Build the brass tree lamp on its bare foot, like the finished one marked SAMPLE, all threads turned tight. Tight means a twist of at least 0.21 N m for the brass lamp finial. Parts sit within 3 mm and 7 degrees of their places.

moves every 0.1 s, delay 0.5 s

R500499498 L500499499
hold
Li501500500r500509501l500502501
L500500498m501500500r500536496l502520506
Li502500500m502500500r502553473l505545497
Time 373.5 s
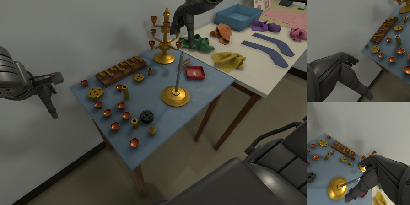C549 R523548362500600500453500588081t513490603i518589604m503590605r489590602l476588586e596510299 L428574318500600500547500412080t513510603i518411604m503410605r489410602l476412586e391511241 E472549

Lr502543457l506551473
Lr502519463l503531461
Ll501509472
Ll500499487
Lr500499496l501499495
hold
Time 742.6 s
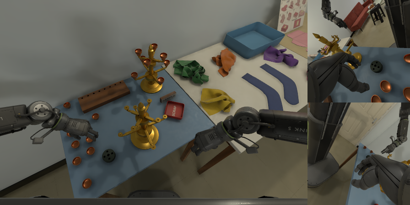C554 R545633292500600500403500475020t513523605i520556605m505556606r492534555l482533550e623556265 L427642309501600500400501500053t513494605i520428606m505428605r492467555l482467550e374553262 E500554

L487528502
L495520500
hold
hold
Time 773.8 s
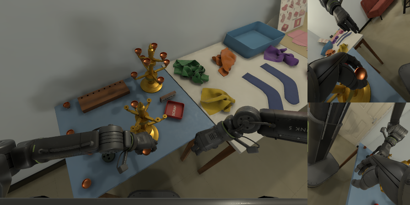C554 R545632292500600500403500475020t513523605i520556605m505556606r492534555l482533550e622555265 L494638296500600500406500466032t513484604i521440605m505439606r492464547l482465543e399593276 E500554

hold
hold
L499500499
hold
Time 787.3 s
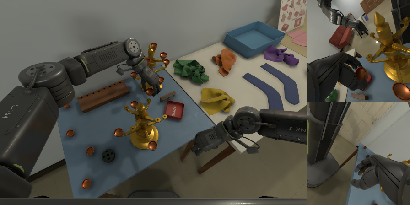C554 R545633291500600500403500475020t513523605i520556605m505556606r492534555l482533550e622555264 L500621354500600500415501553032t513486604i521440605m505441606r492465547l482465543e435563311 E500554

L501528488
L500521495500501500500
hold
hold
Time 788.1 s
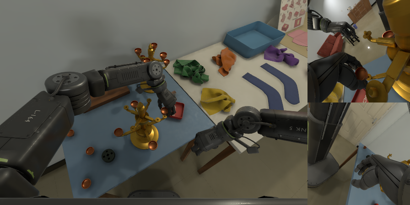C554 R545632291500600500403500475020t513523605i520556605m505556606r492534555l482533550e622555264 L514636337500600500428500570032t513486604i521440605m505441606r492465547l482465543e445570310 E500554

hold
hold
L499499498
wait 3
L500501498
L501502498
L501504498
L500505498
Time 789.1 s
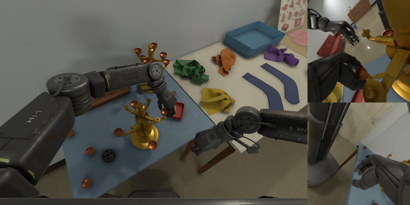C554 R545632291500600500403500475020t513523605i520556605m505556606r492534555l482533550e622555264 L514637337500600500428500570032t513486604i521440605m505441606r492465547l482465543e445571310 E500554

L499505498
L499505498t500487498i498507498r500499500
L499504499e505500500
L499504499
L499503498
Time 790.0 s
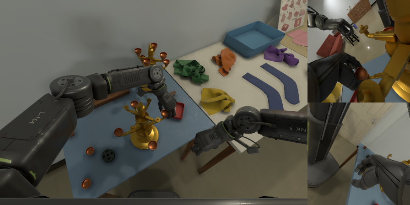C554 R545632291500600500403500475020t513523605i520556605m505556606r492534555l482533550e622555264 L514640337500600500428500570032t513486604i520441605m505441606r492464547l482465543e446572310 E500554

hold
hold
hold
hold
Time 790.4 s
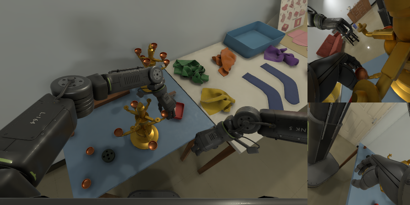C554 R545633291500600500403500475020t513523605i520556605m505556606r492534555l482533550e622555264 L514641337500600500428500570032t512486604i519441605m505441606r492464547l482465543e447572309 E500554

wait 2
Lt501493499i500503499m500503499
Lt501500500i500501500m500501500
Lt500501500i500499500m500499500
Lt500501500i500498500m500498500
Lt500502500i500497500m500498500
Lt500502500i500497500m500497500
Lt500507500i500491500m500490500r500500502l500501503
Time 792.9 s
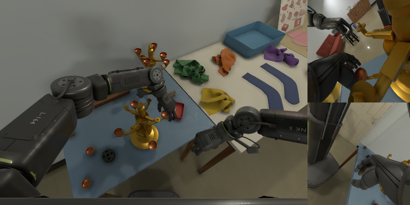C554 R545632291500600500403500475020t513523605i520556605m505556606r492534555l482533550e622555264 L514641336500600500428500570054t513494604i520427605m505428605r492466555l482467549e446572309 E500554

L464486545500489500500e500490503
L454495546500487500500
L444500541500485500500
L436502528500483500500
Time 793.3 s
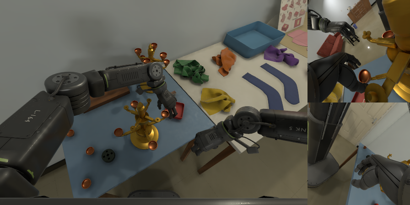C554 R545632291500600500403500475020t513523605i520556605m505556606r492534555l482533550e622555264 L513635337500600500428500569054t513494604i520427605m505428605r492466555l482467550e444569310 E500554

L429503513500482500500
L426503501500481500500e434497484
L425503491501481500500e428495478
L426503484500481500500e430494473
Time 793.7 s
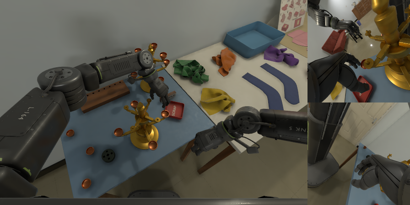C554 R545633291500600500403500475020t513523605i520556605m505556606r492534555l482533550e622555264 L504630350500600500421500561054t513494604i520427605m505428605r492466555l482467550e442566311 E500554

L427503479500481500500
L429503476500482500500
L430503472500482500500
L432504468499483500500e447493455
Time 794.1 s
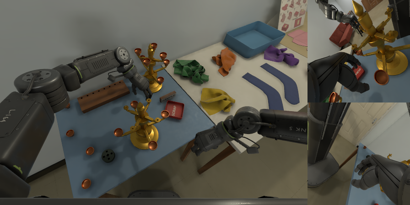C554 R545633291500600500403500475020t513523605i520556605m505556606r492534555l482533550e622555264 L483631357501600500411500545054t513494604i520427605m505428605r492466555l482467550e427567309 E500554

L434505464499484500500e451491451
L438507458499486500500e456491450
L444510452500488500500e460491447
L452512446500491500500
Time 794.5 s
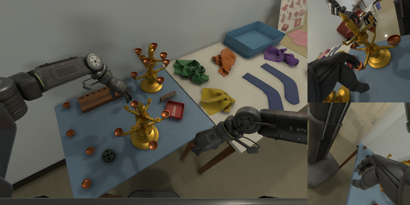C554 R545632291500600500403500475020t513523605i520556605m505556606r492534555l482533550e623555264 L460632352500600501403500525054t513494604i520427605m505428605r492466555l482467550e405565299 E500554

L461514440
L471516435
L481518431
L492519429
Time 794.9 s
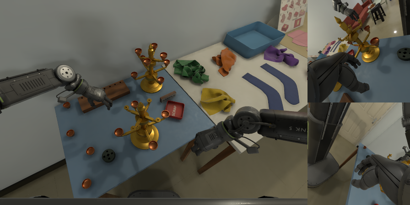C554 R545633291500600500403500475020t513523605i520556605m505556606r492534555l482533550e623555264 L438634342500600501400500507054t513494604i520427605m505428605r492466555l482467550e387562284 E500554

L501520428499500500500
L508521428
L511522429
L512524430
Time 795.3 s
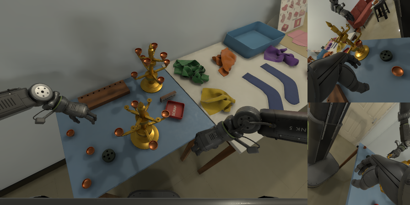C554 R545632292500600500403500475020t513523605i520556605m505556606r492534555l482533550e623555264 L424638324500600501400500499054t513494604i520427605m505428605r492466555l482467550e377559266 E500554

L513526431
L512529437
L510530448
L507530463
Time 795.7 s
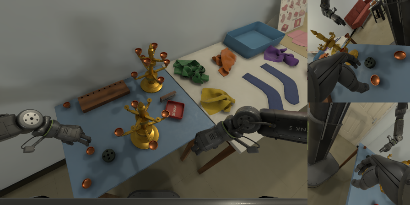C554 R545632292500600500403500475020t513523605i520556605m505556606r492534555l482533550e623555265 L422645302500600501400500499054t513494604i520427605m505428605r492466555l482467550e372556252 E500554

L504527478
L502521488
L500513495
hold
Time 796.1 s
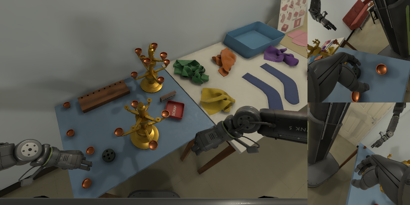C554 R545632292500600500403500475020t513523605i520556605m505556606r492534555l482533550e623555265 L426654280500600501400500499054t513494604i520427605m505428605r492466555l482467550e371555246 E500554

hold
hold
hold
hold
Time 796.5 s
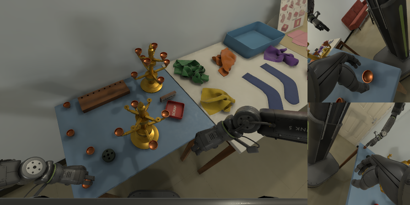C554 R545632292500600500403500475020t513523605i520556605m505556606r492534555l482533550e623555265 L427663271500600500400500499054t513494604i520427605m505428605r492466555l482467550e371559247 E500554

hold
hold
L501499499
hold
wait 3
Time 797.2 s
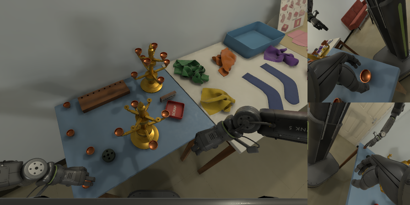C554 R545632292500600500403500475020t513523605i520556605m505556606r492534555l482533550e623555265 L427664271500600500400500499054t513494604i520427605m505428605r492466555l482467550e372560247 E500554

hold
L501505499
L501511499e503508509
L501515500e504511511
L501516500e504511511
L500515499
L500514499
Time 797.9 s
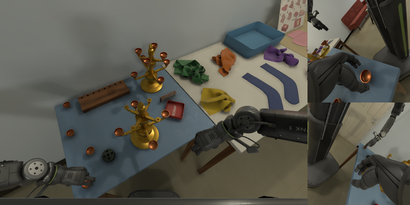C554 R545632292500600500403500475020t513523605i520556605m505556606r492534555l482533550e623555265 L428664271500600500400500499054t513494604i520427605m505428605r492466555l482467550e371560247 E500554

L500510499
hold
L500502499
hold
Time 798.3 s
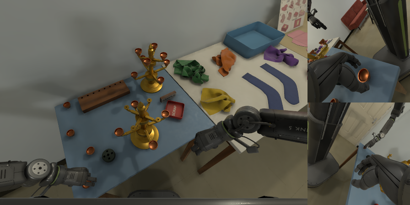C554 R545633292500600500403500475020t513523605i520556605m505556606r492534555l482533550e623555265 L428668271500600500400500499054t513494604i520427605m505428605r492466555l482467550e372562250 E500554

hold
Lt500497500i500503500m501503500
Lt500495500i500505500m501505500
Lt500495500i500505500
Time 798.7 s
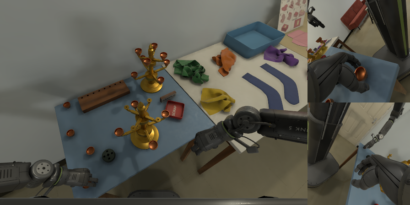C554 R545632292500600500403500475020t513523605i520556605m505556606r492534555l482533550e623555265 L428672271500600500400500499054t513494604i520427605m505428605r492466555l482467550e373565252 E500554

Lt500495500i500505500m500505500
Lt500496500i500505500m500505500
Lt500496500i500505500m500505500
Lt500496500i500505500m500505500
Lt500496500i500505500m500504500
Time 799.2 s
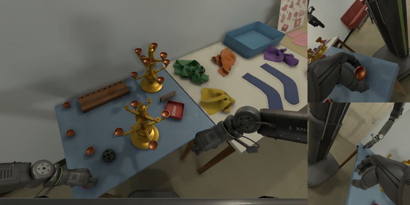C554 R545632292500600500403500475020t513523605i520556605m505556606r492534555l482533550e623555265 L428672271500600500400500499049t513492605i520430605m506430605r492466555l482467550e373565252 E500554

Lt500501500i500505500m500499500
Lt500496500i500501500m500501500
Lt500491498i500502499m499503499r500500499l500499499
Lt501489498r500500497l500500498
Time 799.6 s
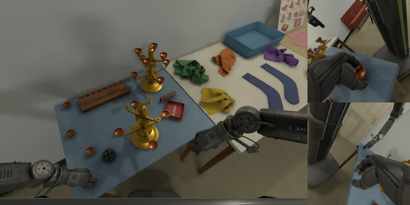C554 R545632292500600500403500475020t513523605i520556605m505556606r492534555l482533550e623555265 L428672271500600500400500499037t513486605i520436605m506436605r492466555l482467550e373565252 E500554

L500499499t501493499m500503499
L500494499t501493499i499504499m500504499l501500498
L500489499r500500498l501499498
L501484500t500492499i499505500m500505499r500500498
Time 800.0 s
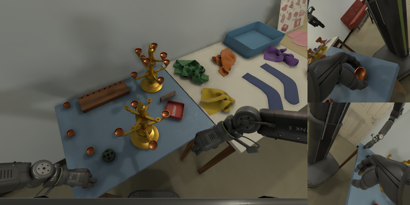C554 R545632292500600500403500475020t513523605i520556605m505556606r492534555l482533550e623555265 L428672271500600500400500499035t513486605i520440606m506438605r492466555l482467550e373565252 E500554

L502480500r500500498l500500498
L506473504500502500500t500491499m500505499r500500498l500500498
L512467508500504500500r500500498
L521459515500506500500t500490498m500505499r500500498l500499498
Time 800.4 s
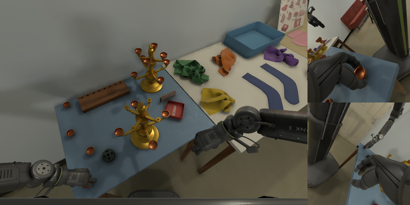C554 R545632292500600500403500475020t513523605i520556605m505556606r492534555l482533550e623555265 L428672271500600500400500499033t513484604i520439605m505438605r492466553l482467548e373565251 E500554

L528453521500508500500t501488498i500506499m500506499r500499498
L534450525500510500500
L537449528500511500500m500506498l500499499
L539449529500512500500r499499499
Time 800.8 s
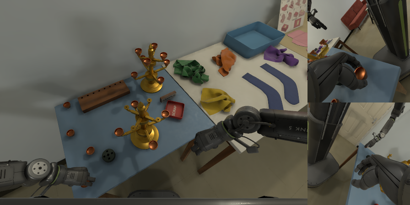C554 R545632292500600500403500475020t513523605i520556605m505556606r492534555l482533550e623555265 L428666271500600500400500499033t513484604i520439606m505438605r492466550l482467545e372561249 E500554

L540450530500513500500
L541451530500514500500e510503539
L541451531500514500500e514501546
L542451531500514500500e517499550
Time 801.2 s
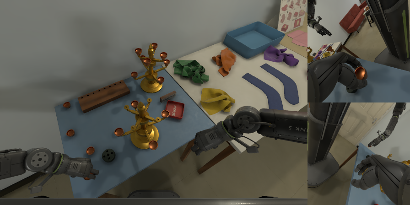C554 R545632292500600500403500475020t513523605i520556605m505556606r492534555l482533550e623555265 L436652277500600500400500507032t513484604i520439606m505438605r492465548l482466543e371557249 E500554

L542452531500514500500e521496553
L543453531500513500500
L543454531500512500500
L543457532501511500500
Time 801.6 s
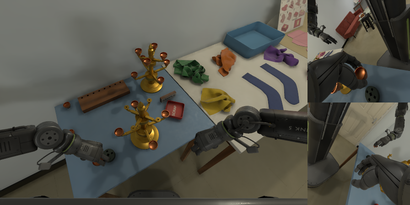C554 R545632292500600500403500475020t513523605i520556605m505556606r492534555l482533550e623555265 L449636287500600500402500521032t513484604i520440606m505439605r491465547l482465543e373558257 E500554

L542461530501510499500
L537474526500508499500
L529488520500505499500
L518502512
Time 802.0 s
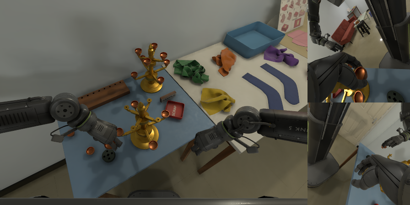C554 R545633292500600500403500475020t513523605i520556605m505556606r492534555l482533550e623555265 L462621297500600500407500536032t513484605i520440606m505439605r491465547l482465543e380557274 E500554

L509511506
L503511501
hold
hold
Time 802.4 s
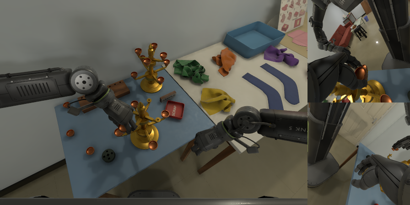C554 R545632291500600500403500475020t513523605i520556605m505556606r492534555l482533550e622555264 L476608307500600500412500547032t513484605i520440606m505439605r491465547l482465543e390555289 E500554

hold
hold
hold
hold
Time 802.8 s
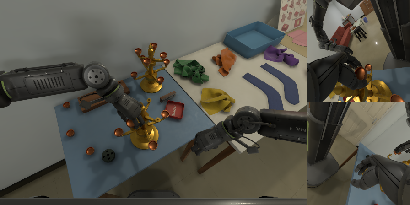C554 R545632291500600500403500475020t513523605i520556605m505556606r492534555l482533550e622555264 L481610310500600500413500549032t513484605i520440606m505439605r491465547l482465543e395556293 E500554

Li498506499r500499500
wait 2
L499501499
L499503499
L499504499
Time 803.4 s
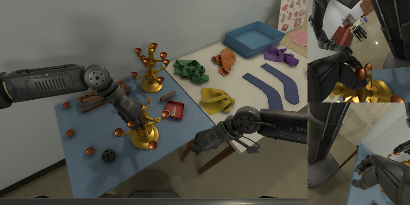C554 R545632291500600500403500475020t513523605i520556605m505556606r492534555l482533550e623555264 L481611310501600500413500549032t513484605i520440606m505439605r491465547l482465543e395557293 E500554

L499505498
L499506498
L499506499
L499505499
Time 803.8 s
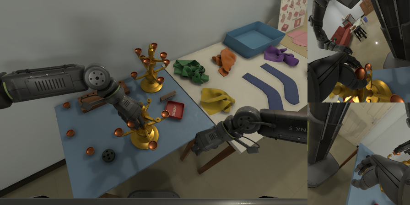C554 R545632291500600500403500475020t513523605i520556605m505556606r492534555l482533550e623555264 L481611310500600500413500549032t513484605i519439606m505439605r491464547l482465543e395557293 E500554

L500504499
L501503499
L502503499
hold
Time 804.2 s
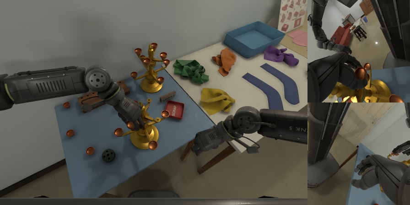C554 R545632291500600500403500475020t513523605i520556605m505556606r492534555l482533550e623555264 L480613310500600500413500549032t513484605i519439606m505439605r491464547l482465543e395558293 E500554

L501502499e503497503
Le502498502
hold
hold
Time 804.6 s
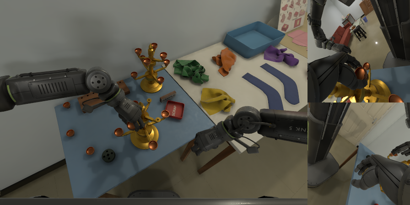C554 R545632291500600500403500475020t513523605i520556605m505556606r492534555l482533550e623555264 L481614310500600500413500549032t513484605i519439606m505439605r491464547l482465543e395559293 E500554

Lt499488498i500506498
hold
hold
L500500499
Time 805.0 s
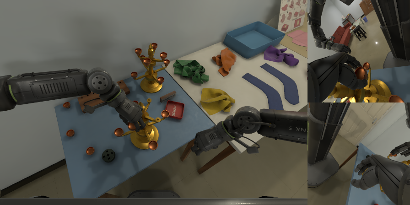C554 R545633292500600500403500475020t513523605i520556605m505556606r492534555l482533550e623555265 L481615310500600500413500549032t513484605i519439606m505439605r491464547l482465543e396558294 E500554

hold
hold
Lt500494499i499503499m500503499
Lt500499500i500500501m500501500
Lt500501500i500499500m500499500
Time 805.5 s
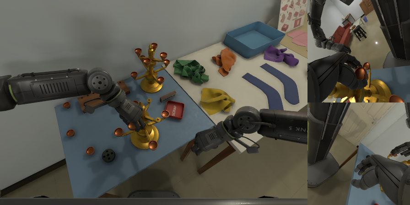C554 R545633292500600500403500475020t513523605i520556605m505556606r492534555l482533550e623555265 L481615310500600500413500549032t513484605i520440605m505439605r491464547l482465543e396558294 E500554

Lt500501500i500499500m500498500
Lt500502500i500498500m500497500
Lt500503500i500497500m500497500
Lt500508500i500491500m500492500r500502502l500501503
Li500491500m500492500r500502503
Lr500501505l501502505
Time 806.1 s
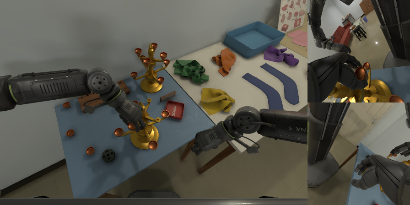C554 R545633292500600500403500475020t513523605i520556605m505556606r492534555l482533550e623555265 L481615310500600500413500549034t513486605i520439605m505438605r491464547l482465543e396558294 E500554

Ll500500503
Lr500500502l500500502
Lr500500502l500500501
Ll500500501
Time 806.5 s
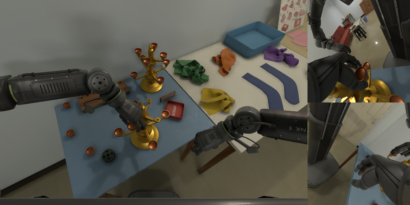C554 R545633291500600500403500475020t513523605i520556605m505556606r492534555l482533550e623555264 L481615310500600500413500549043t513490605i520434605m505433605r491464548l482465543e396558294 E500554

Lr500500502l500500501
hold
Lr500500501
L500496499l501500501
L500490499
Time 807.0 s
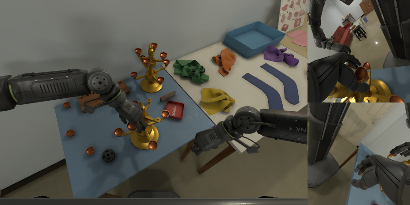C554 R545633291500600500403500475020t513523605i520556605m505556606r492534555l482533550e623555264 L481615310501600500413500549054t513495605i520428605m505428605r491466553l482466548e396558294 E500554

L499483499
L498478499l500501500
L490477498500498500500
L476478496500495500500
L459486495500491500500
L444498493500487500500e461491453
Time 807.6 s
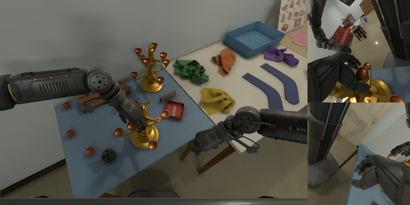C554 R545633291500600500403500475020t513523605i520556605m505556606r492534555l482533550e623555264 L481614310500600500413500549054t513495605i520428605m505428605r492466555l482466550e396558294 E500554

L437513492500484500500
L436526492500482500500
L439537493500480501500
L444545494500479501500
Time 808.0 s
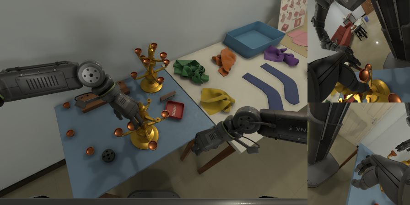C554 R545633291500600500403500475020t513523605i520556605m505556606r492534555l482533550e622555264 L477607309500600500411500546054t513495605i520428605m505428605r492466555l482467550e392555292 E500554

L449551494500478501500
L453555494500478501500
L455558494500478501500
L458560494500479501500
